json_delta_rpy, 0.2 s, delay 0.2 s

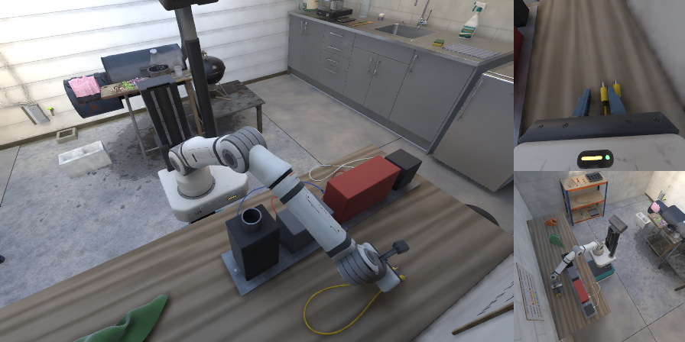R 736 349 922, 9 71 -70, 99 -13 0, 32. Base. Camera 817 -99 1596, -64 34 -69, 50 86 -4

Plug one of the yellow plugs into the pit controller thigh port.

{"arm": {"position": {"x": -0.2, "y": -0.1, "z": -1.1}}}
